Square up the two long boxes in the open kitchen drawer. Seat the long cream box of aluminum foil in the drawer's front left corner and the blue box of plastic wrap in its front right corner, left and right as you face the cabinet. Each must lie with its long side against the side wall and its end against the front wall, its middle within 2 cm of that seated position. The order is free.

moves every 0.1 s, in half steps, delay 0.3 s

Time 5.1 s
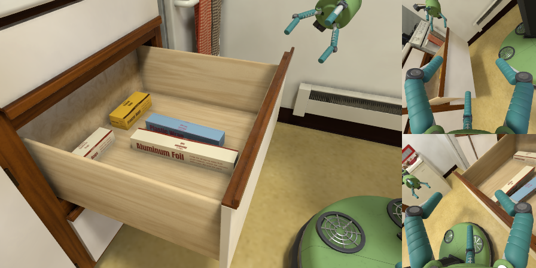C540 R556556394436537432426495567102e646515392 L562567286514536592590535473102e619519234

hold
Re507488515
Re516470541
Re522454562
Re519444575
Re513440577
Re507442572
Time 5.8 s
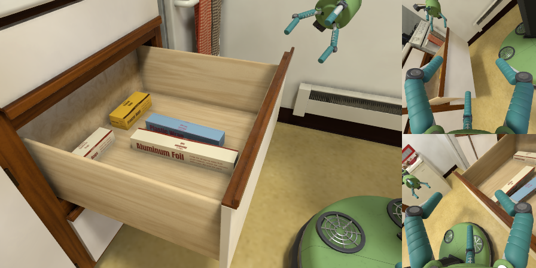C540 R556556394436537432426495567102e648512397 L562567286514536592590535473102e619519234

hold
hold
hold
hold
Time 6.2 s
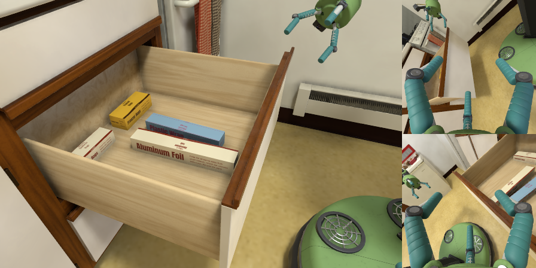C540 R556556394436537432426495567102e650503409 L562567286514536592590535473102e619519234

R465504507493508485460e479514512
R425508517487516469460e451520539
R382516525486522453460e414516574
R360522529491522447460
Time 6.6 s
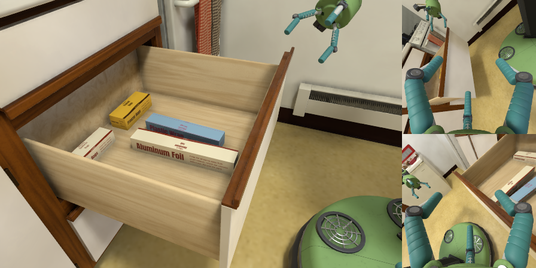C540 R554556395436538433428500569089e649503410 L562567286514536592590535473102e619519235

R348528528499520446466
R344532528507516449500
R344536526518510452500
R346540524528506457500
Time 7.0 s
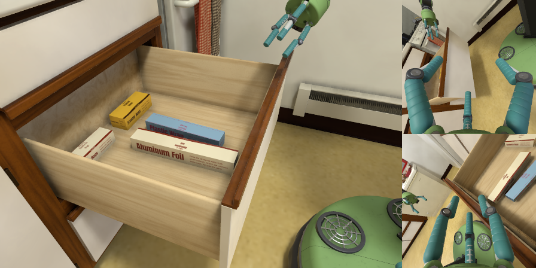C540 R531560399442553438439523576024e632504425 L562567286514536592590535473102e619519234

R356542523537504464500
R370540524543502470500
R386540525548502475500
R398538523550500481500
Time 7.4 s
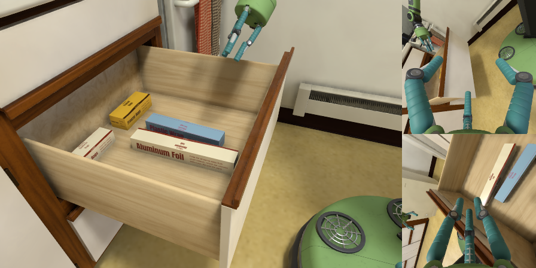C540 R508566402454571446447527580024e599499437 L562567286514536592590535473102e619519234

R406540523555500485500
R407544521563500486500
R409546516571500489500
R417544512576500493500
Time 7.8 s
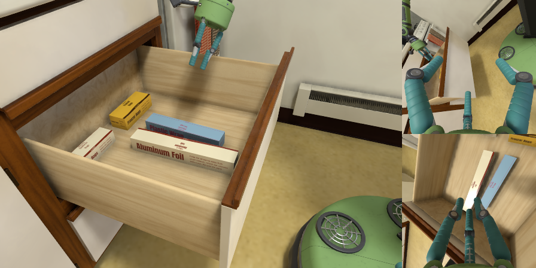C540 R490573406464588468449511585024e574496434 L562567286513536592590535473102e619519234

R428538507572500497500
R450528501558500501500
R468518497542500502500
R486512495526500502500
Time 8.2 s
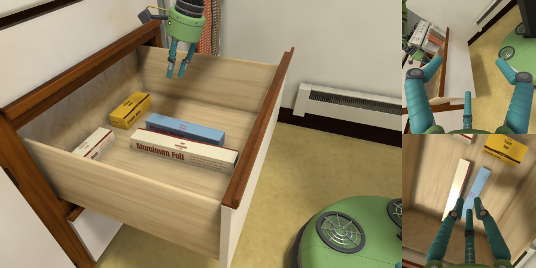C540 R476581409470595505449479584024e558502419 L562567286514536592590535473102e619519234

hold
R500504496504500500500
hold
hold
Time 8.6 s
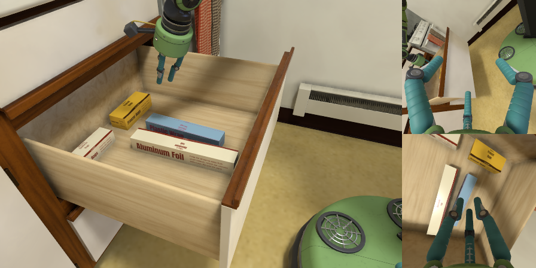C540 R472583409469592524450463578024e553505411 L562567286514536592590535473102e619519234

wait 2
R500504498 L500504500
R500514500e502516498 L500514500e500514500
R500528500e502532500 L500528500e500530500
R500546500e502548500 L500546500e500546500
R500560500e500556496 L500560500e498554502
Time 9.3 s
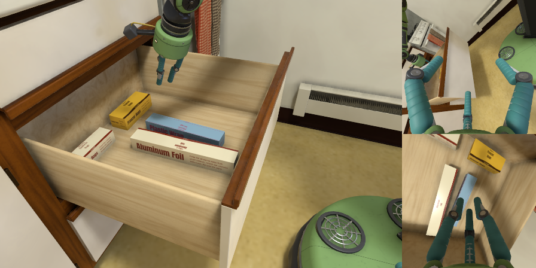C540 R472583409469592524450463578024e553505411 L562568286514536592590535473102e619519235

R500566500e497558494 L500566500e496556504
R500562500e498556496 L500562500e496556502
R498556498e500554498 L500556500e498554500
R500552500e500554500 L500552500e500554500
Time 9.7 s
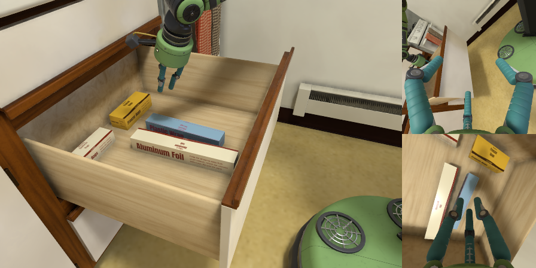C540 R472591409469592524450463578024e553514410 L562575286514536592590535473102e618528235

R500552500e500554500 L500554500e500554500
R500552500e500554502 L500552500e502554500
R500554500e500554500 L500554500e500554500
R500552500e500552502 L500552500e500554498
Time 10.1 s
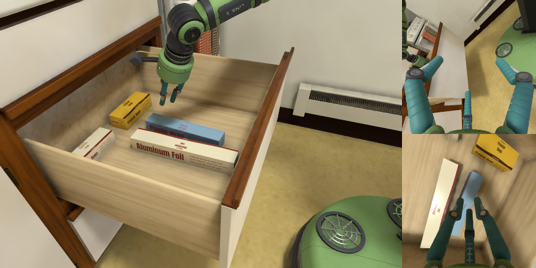C540 R472601409469592524450463578024e553523410 L562585286514536592590535473102e618537235

R500550500e500552502 L500550500e502552498
R500542500e501550506 L500542500e504552496
R500528500e503538508 L500528500e506540495
hold
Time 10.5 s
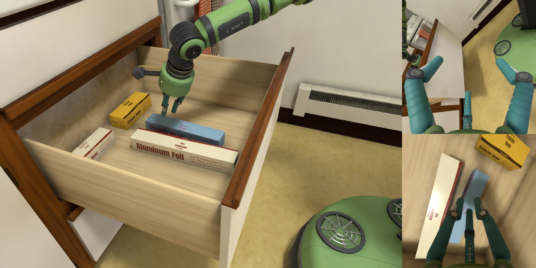C540 R472610409469592524450463578024e553532410 L562594286514536592590535473102e618546235

hold
hold
R500502500
hold
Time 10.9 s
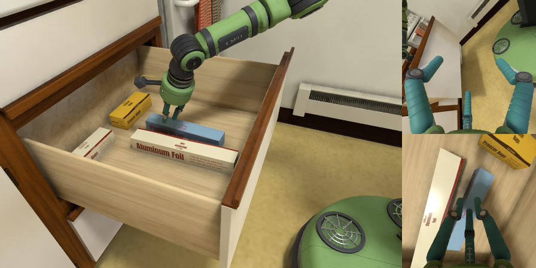C540 R472614409469592524450463578024e553537411 L562599286514536592590535473102e619551234

hold
R523510510508494495540
R546520520515490491540
R561532527521488488540
R557538525519488490540
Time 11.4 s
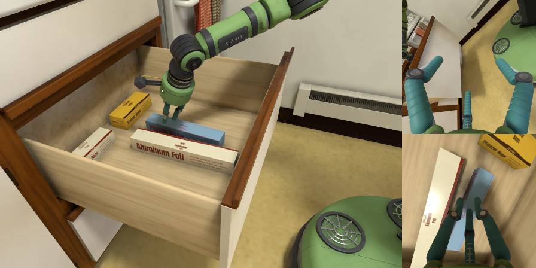C540 R473615409469592524449463578024e553537411 L562599286514536592590535473102e619551234

R540544518513492493524
R521544510
R511538511
R510528519
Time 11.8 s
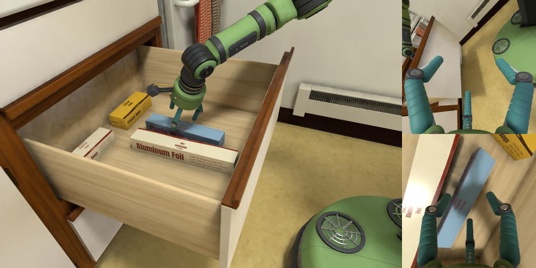C540 R482620413473591532442458570082e557538414 L562599286514536592590535473102e619551234

R513516531
R517508537
R520502542
R518498541
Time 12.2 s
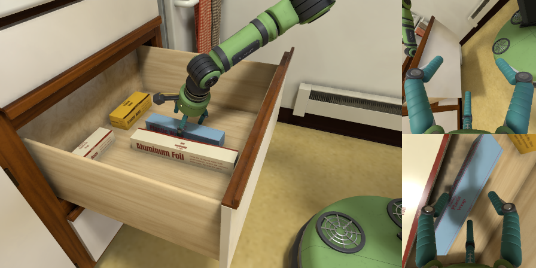C540 R484626415473591533441458569082e558539413 L562599286514536592590535473102e619551234

R515490531
R510478521
R503464508
R494456497
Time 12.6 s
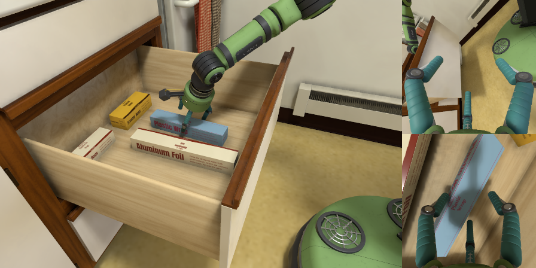C540 R487626422474591533441458569082e560538417 L562599286514536592590535473102e619551234

R471460473494504503500
R447470453487508507500
R432480438483510510500
R432486438483510510500
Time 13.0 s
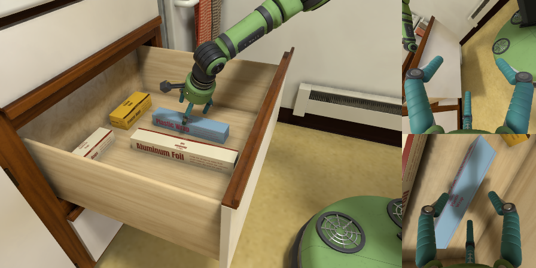C540 R485619421473591532442458570082e560534421 L562599286514536592590535473102e619551234

R445488449487508507500
R458490462490506505500
R476494478
hold
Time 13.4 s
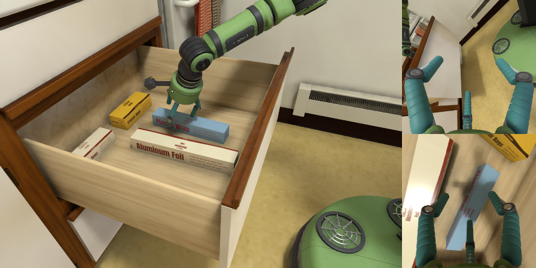C540 R474616412470592525448462577082e555536413 L562599286514536592590535473102e619551234

hold
hold
hold
R500500500498500500460
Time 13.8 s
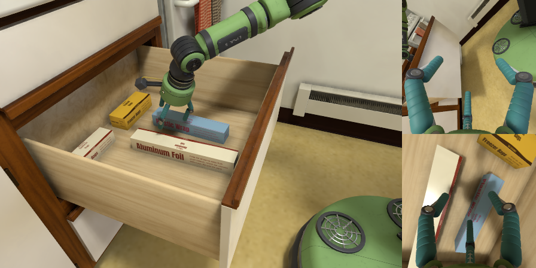C540 R472616410470592524449463578082e553536410 L562599286514536592590535473102e619551234

R500500500498500500460
R500500500500500500460
R500500500500500500460
R500500500500500500479
hold
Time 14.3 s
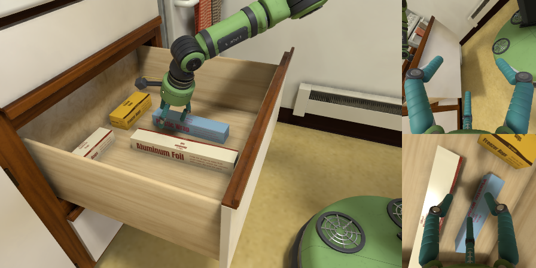C540 R472616410470592523449464578044e553536411 L562599286514536592590535473102e619551234

hold
hold
R500514502
R503536506500500502500
R505556508500498502500
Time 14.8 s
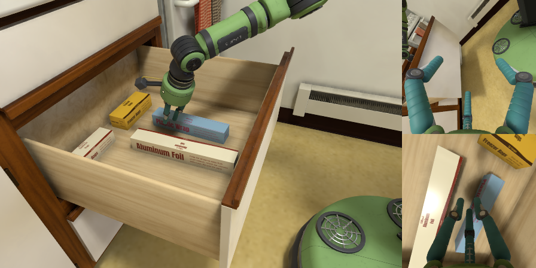C540 R472616410470592523449464578023e553536411 L562599286514536592590535473102e619551234

R507566509
R513560515502500498500
R526546524505502493500
R544528536511502485500
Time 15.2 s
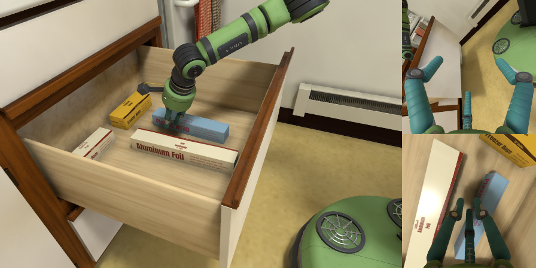C540 R473623411469592523449463578023e552539407 L562599286514536592590535473102e619551234

R561514549516504476500
R574506559519504470500
R578500563521506466500
R580498565521506466500
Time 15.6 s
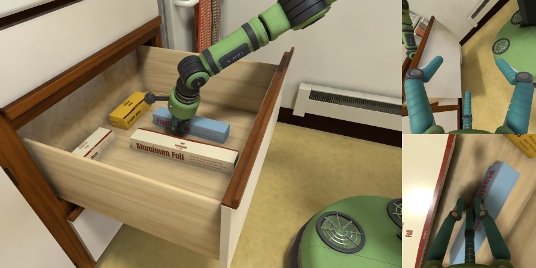C540 R479629416476593528447463577023e552540405 L562599286514536592590535473102e619551234

R580498563521506466500
R578498563521506466500
R574498557519506468500
R563498548518504472500
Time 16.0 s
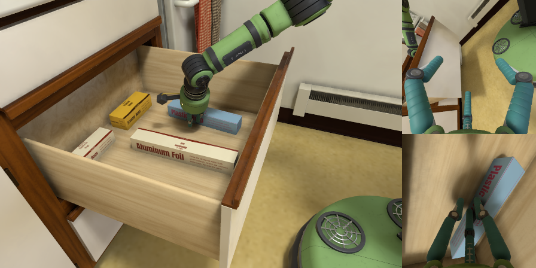C540 R494629427497591541442465574023e554539409 L562599286514536592590535473102e619551234

R550498540514504479500
R541498530509502485500
R536500521505502489500e515506511
R539500512501502490500
